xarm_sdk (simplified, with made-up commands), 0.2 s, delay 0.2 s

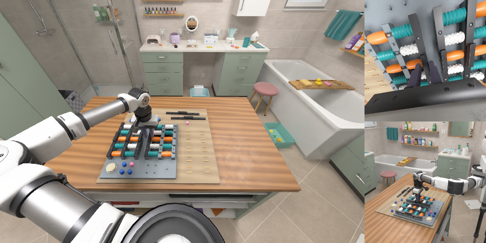R 701 83 74, 1 0 -100, 17 99 0, 21. Base. Camera 251 -13 589, 71 -11 -70, -16 -99 0
arm.set_servo_cartesian([701.1, 83.4, 74.0, 179.9, 0.3, 170.4])
arm.set_gripper_position(160)
base.move(0.0, 0.0, 0.0)

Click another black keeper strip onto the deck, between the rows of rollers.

arm.set_servo_cartesian([735.7, 50.1, 115.0, 179.9, 0.3, 152.7])
arm.set_gripper_position(191)
